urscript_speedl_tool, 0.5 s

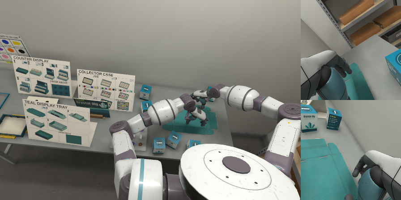R 470 1169 811, 5 98 -17, -58 17 80, 32, tips 24 22 136, 24 94 138, 8 54 93. L 432 1154 639, 0 100 0, -100 0 3, 87, tips 21 -4 153, 30 -112 155, 6 -112 154. Base. Camera 1269, 8 81 58, 100 -9 0

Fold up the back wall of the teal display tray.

speedl(in_tool([-0.001, 0.001, 0.001, 0.00, 0.00, 0.00]), a=5) # right
rq_move(187) # right
set_thumb([0.000, 0.000, 0.000]) # right
set_index([0.000, 0.000, 0.000]) # right
set_middle([0.000, 0.000, 0.000]) # right
speedl(in_tool([0.004, -0.012, 0.011, -0.01, 0.01, 0.03]), a=5) # left
rq_move(68) # left
set_thumb([0.000, 0.000, 0.000]) # left
set_index([0.000, 0.000, 0.000]) # left
set_middle([0.000, 0.000, 0.000]) # left
set_base([0.000, 0.000, 0.000])
